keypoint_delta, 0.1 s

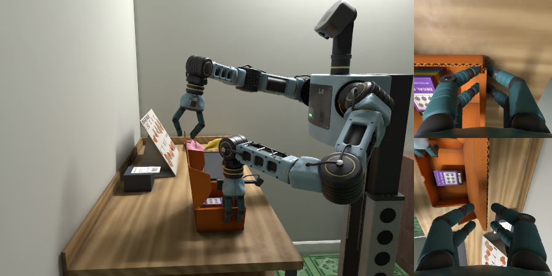R -71 211 1036, -21 98 -1, -97 -21 -8, 27, tips 19 -22 131, 19 21 131, -19 22 131, -19 -22 131. L 75 444 880, 0 100 1, 7 1 -100, 3, tips 19 9 130, 19 -10 130, -19 -9 131, -19 9 130. Base. Camera 490, 0 22 98, 100 1 0

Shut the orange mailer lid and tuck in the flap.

R500500500493499500505502500t500506500i500495500m500495500r500505500 L500502500500499504501500495t500478488i500534477m500534477r500467478 B500500500
